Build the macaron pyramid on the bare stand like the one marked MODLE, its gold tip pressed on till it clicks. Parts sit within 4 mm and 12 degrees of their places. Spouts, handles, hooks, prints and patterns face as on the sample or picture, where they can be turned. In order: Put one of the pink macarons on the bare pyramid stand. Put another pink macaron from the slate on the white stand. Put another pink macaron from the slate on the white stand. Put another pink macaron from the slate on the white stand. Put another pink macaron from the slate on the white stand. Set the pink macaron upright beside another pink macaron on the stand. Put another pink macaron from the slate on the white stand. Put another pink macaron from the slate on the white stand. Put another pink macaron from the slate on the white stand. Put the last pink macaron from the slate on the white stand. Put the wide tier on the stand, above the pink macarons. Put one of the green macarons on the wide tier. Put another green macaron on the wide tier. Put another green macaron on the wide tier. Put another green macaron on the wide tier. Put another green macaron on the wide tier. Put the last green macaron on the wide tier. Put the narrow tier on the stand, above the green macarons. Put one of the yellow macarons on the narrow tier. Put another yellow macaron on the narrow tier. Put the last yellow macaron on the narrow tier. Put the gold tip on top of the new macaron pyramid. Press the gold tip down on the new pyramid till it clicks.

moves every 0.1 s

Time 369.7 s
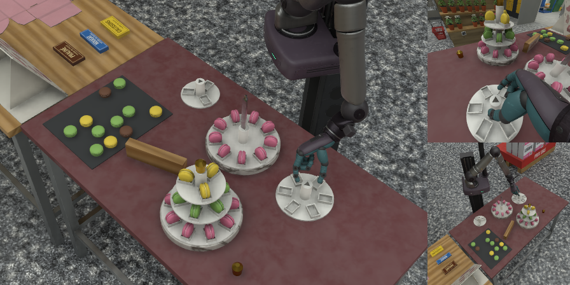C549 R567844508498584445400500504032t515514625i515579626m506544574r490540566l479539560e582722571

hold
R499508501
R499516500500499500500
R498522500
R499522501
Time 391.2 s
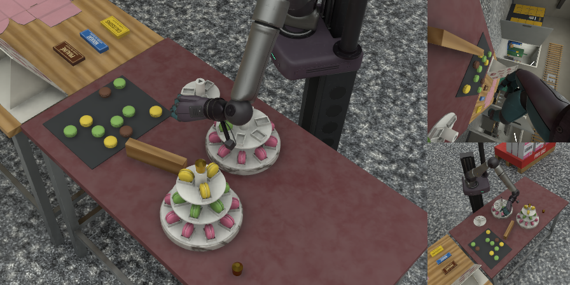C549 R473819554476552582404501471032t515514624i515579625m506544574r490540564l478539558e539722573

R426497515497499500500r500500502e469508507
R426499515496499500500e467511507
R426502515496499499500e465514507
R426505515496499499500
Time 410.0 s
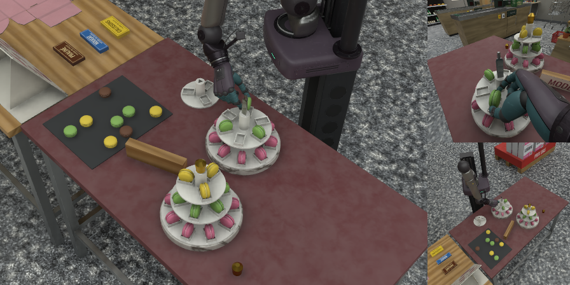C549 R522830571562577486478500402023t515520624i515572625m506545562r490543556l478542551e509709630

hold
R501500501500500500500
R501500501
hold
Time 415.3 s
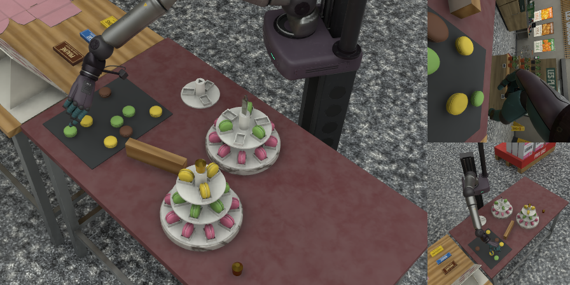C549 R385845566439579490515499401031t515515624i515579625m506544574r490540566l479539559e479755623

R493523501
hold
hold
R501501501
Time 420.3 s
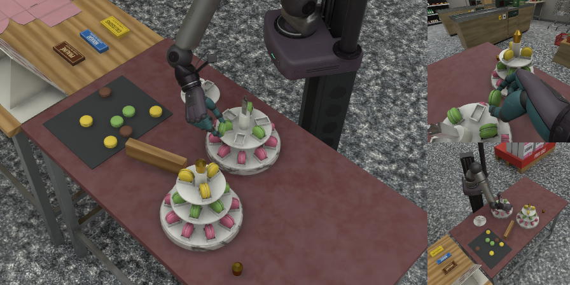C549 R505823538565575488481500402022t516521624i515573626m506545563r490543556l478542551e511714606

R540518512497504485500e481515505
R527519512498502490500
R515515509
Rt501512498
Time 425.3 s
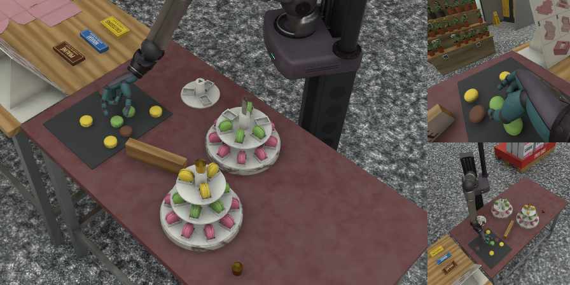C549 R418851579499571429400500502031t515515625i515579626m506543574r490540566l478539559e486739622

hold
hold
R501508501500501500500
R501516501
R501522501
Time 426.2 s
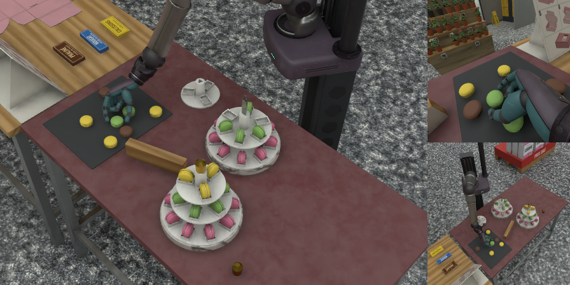C549 R418859579498571429400500503031t515515625i515579626m506543574r490540566l478539559e483745621

hold
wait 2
R500499500t500505500i500494500
R499499500
Rt500505500i500493500
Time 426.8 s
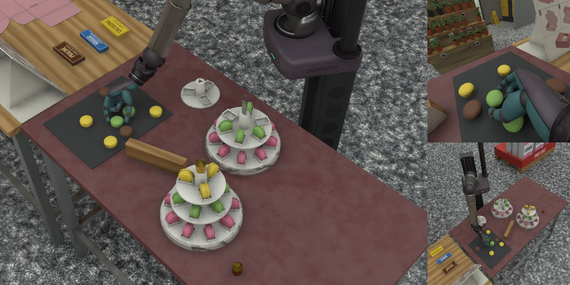C549 R418859579498571429400500503026t515518625i515574626m506543574r490540566l478539559e483745621

Rt500505500i500493500
R500498501t500501499i500497499
R501495501t500505499i501493499r500500499
R502486500t501510498i502489497m500500497r500500497l501500498
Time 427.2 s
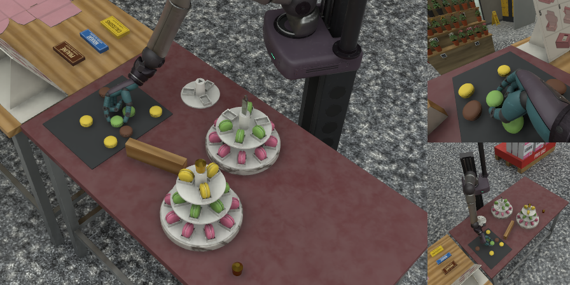C549 R417859579498571429400500503024t515519624i515572626m507543574r490540566l478539559e483745621

R502474499t501514498i502487497
R502457496500500501500i501488497m500500497r500500497l501500497e516467498
R501443492500499503500t501514498m500500497r500500497
R503435485501499505500m500500497l500500498
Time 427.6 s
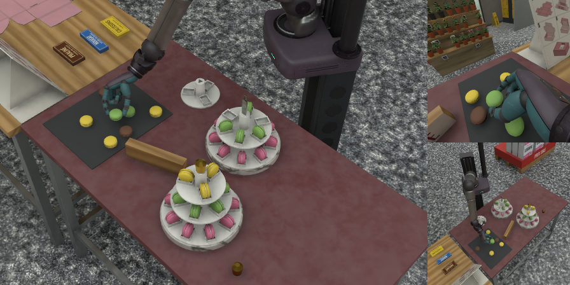C549 R418848578498571429400499503022t515519624i515570625m507543570r490540562l479540556e487736621

R506432478502498508500m500500497r500500497l500500498
R513435469502498512500
R521440462503497515500m500500497r500500497l500501498
R531448457505498519500e545466459
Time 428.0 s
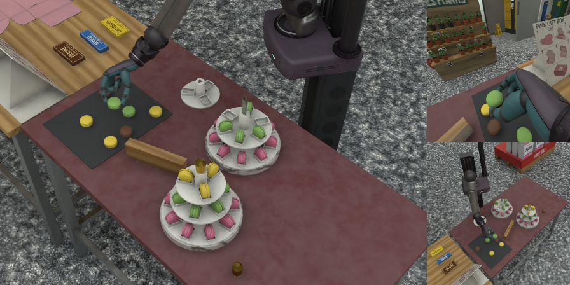C549 R421827569491572431401488500022t515520625i515570625m507543566r491540559l479540554e498722617

R540455455507499521500m500500497r499501498l500501498e550471451
R549463454509501522500
R556469457510503522500
R562475460512505521500m500501499r500501499l500501499
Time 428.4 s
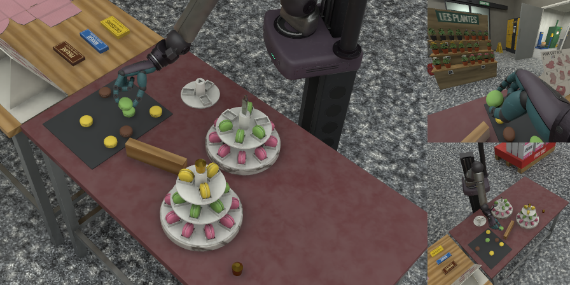C549 R434815554474573437406465498022t515520625i515571625m507543564r490541557l478541552e516713601

R565479464513507520500
R568483467515508518500
R571486471517509516500m500501500r500502499l500500499
R573489474519510513500
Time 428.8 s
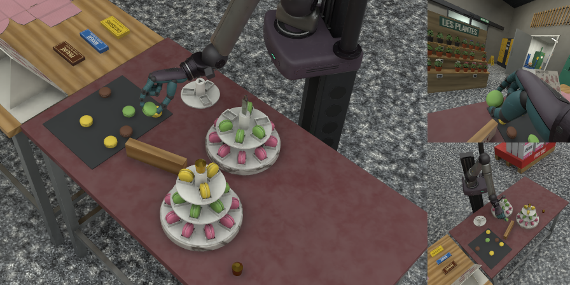C549 R455809544454574450416446498023t515520625i515570625m507545563r490542556l478542551e537708589

R574491477520511510500
R574493480521512507500
R574495484522512504500
R572497487524511501500
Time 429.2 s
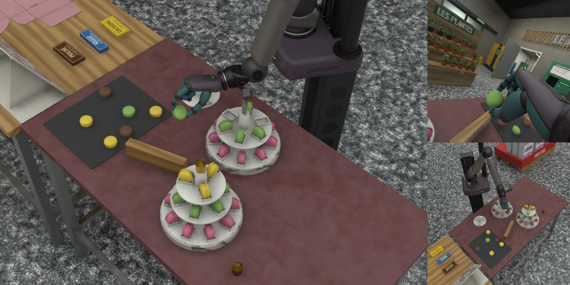C549 R477806538441576473422438495023t515520625i515570625m507545563r490543556l478542551e557706586

R570498490525511499500
R566499494525510496500
R563501497524509494500
R558502501524507492500
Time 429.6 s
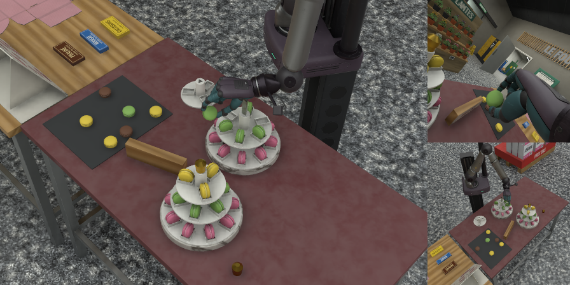C549 R499805538440580501420441488023t515520625i515570625m507545563r490543556l478542551e566705588

R554503503524506490500
R550504506524506489500e508501500
R547505508523505487500e506502498
R543507511523504487500
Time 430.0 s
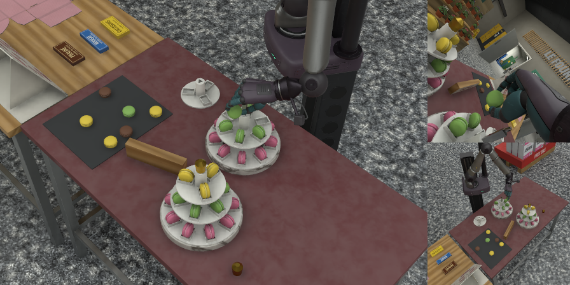C549 R514806540448582523415452480023t515520625i515570625m507545563r490543556l478542551e569705588

R539508514523503486500
R536511517522502485500
R532513520521502484500
R528518524521501483500
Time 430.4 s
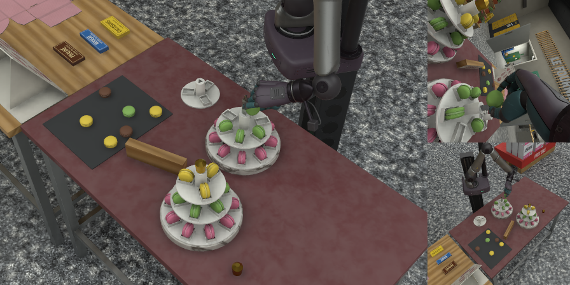C549 R528810546463579548408473473023t515520625i515570625m507545563r490543556l478542551e569705587

R524524527520501483500
R519534528517500485500
R514542527514500487500e497516479
R509543522509500491500
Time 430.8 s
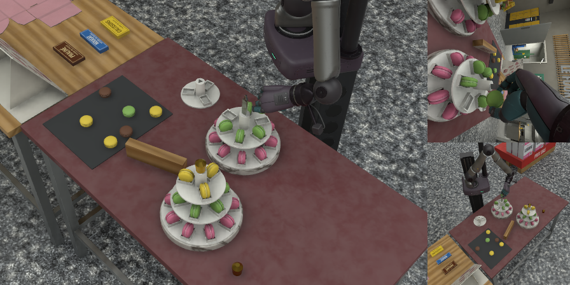C549 R535819555476573564405495470023t515520625i515570625m507545563r490543556l478542551e567708583

R505538515505500495500
R502525508
hold
R500505502
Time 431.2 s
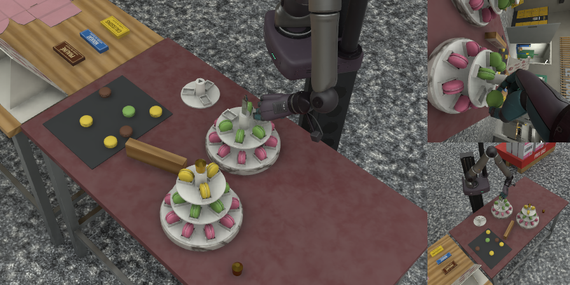C549 R536829559478570568405500470023t515520625i515570625m507545563r490543556l478542551e567713578

hold
hold
hold
R499505500500501500500
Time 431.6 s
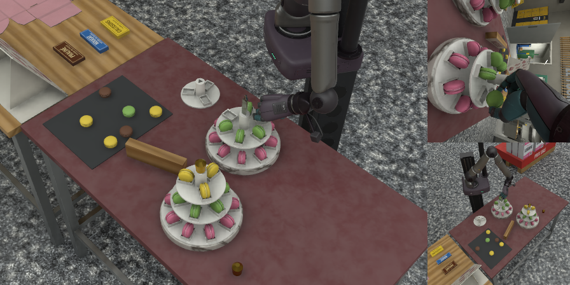C549 R536830559479571567405500470023t515520625i515570625m507545563r490543556l478542551e567713577

R498511500
R498514500
R499514500499501500500
R500509501
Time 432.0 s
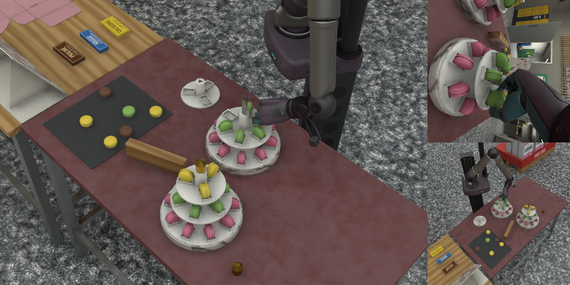C549 R535834559479571568404500471023t515520625i515571625m507545563r490543556l478542551e567716574

hold
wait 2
R500500501
hold
hold
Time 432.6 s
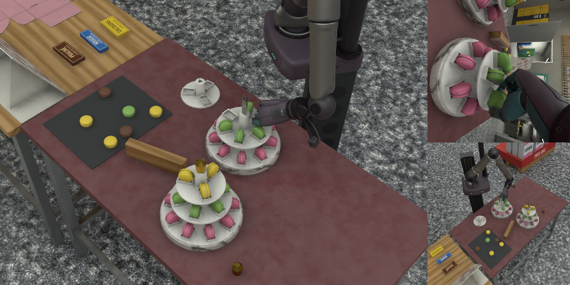C549 R536835559480571567404500471023t515520625i515571625m507545563r490543556l478542551e567716574

hold
Rt500507499i501494499
R500499501t501500500i500499500
R500498501t500498500i500502500
R500495501t500496500i500504500
R500486501t500495500i500507500m500499503r500499502l500499501
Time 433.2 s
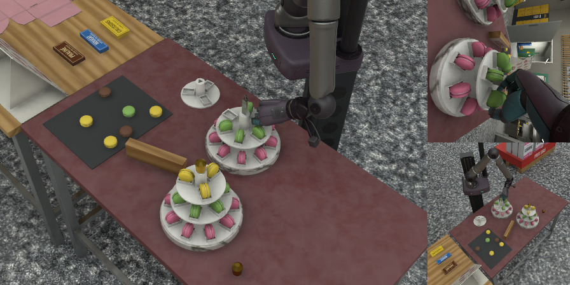C549 R536834559480571567404500471027t515517625i514573625m507545563r490543556l478542551e567716574

R501474502t500497500m500499507r500496504l501497503
R500458504m500498507r500499505l500499504e500475528
R499444506m500500506r500499503l501499503e500468540
R496434510m500500504r500501504l501500505
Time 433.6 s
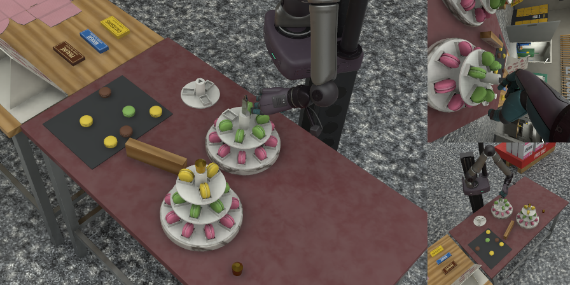C549 R535821560480571567404500471032t515514625i514579625m507543571r490541561l478539555e566709582

R491431516501500501500t500501500m500500503r500500504
R480434523500499504500l500500504
R469441529500498509500r500500502l500500502
R458453534499498514500
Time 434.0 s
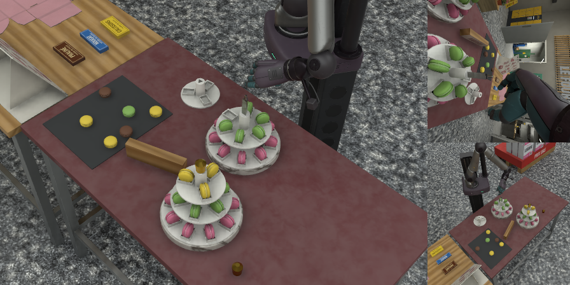C549 R528800566475571566405495470031t515515625i514579625m507543574r490541565l478539559e564698600

R449465536498497519500r500499501
R441478536497497522500
R437486535497496523500m500500501r500499501
R434494533497497521500
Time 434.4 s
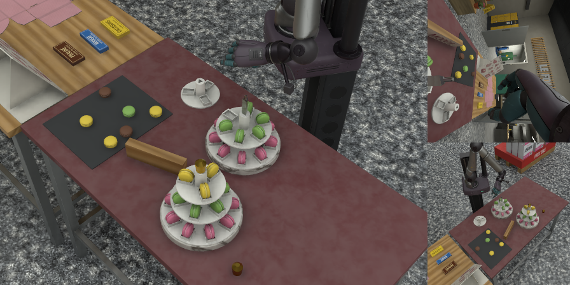C549 R509792577457565563410472468031t515515625i514579625m507543574r490540566l479539559e562695609

R432499531497497519500e494504489
R431504528498497516500
R430507526498498513500
R429510524499498509500
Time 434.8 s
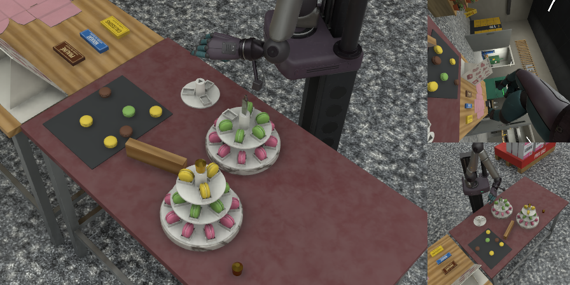C549 R486793584445559560416456467031t515515625i514579625m507543574r490540566l479539560e559696605

R427513523500499505500
R427516520502500501500
R427519518503501496500
R427523514504501491500
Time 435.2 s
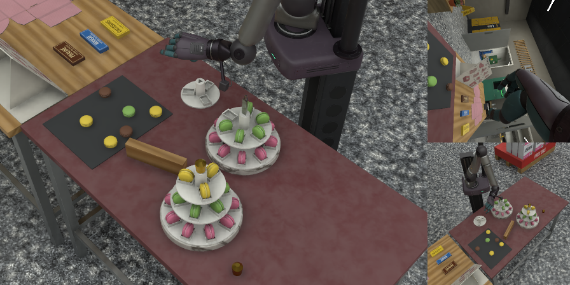C549 R463798590446557562416457466031t515515625i514579625m507543574r490540566l479539560e550701597

R427527511505501486500
R429534507506502482500
R433540503506502480500
R440549499506502479500
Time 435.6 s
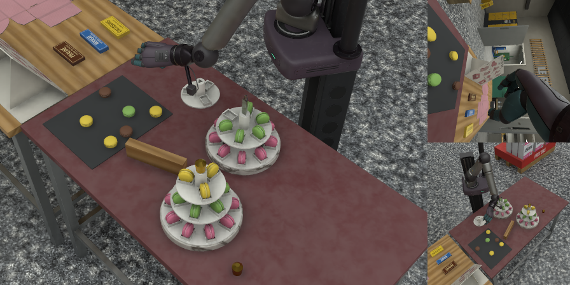C549 R441809591459561568409476466031t515515625i514579625m507543574r490540566l479539560e536708590

R449556495506502479500
R460564492505502482500e449548480
R471570491503501485500e454552479
R481572492501501490500
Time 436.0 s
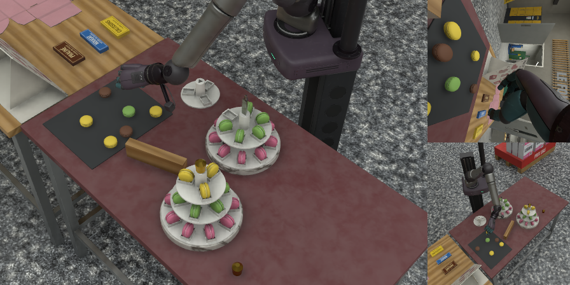C549 R429829589473563573405497468031t515515625i514579625m507543574r490540566l479539560e520723583

R489570494500500494500
R495562497
R498550499
R500532500
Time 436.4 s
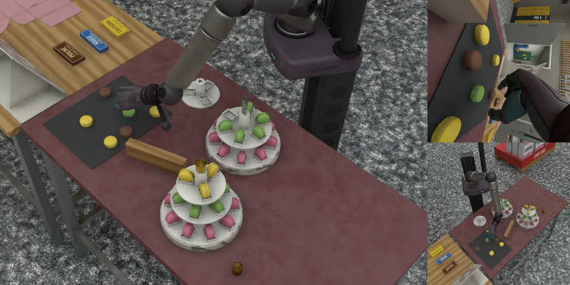C549 R427849587476564573405500468031t515515625i514579625m507543574r490540566l479539560e511738577

hold
hold
hold
hold
R501508501
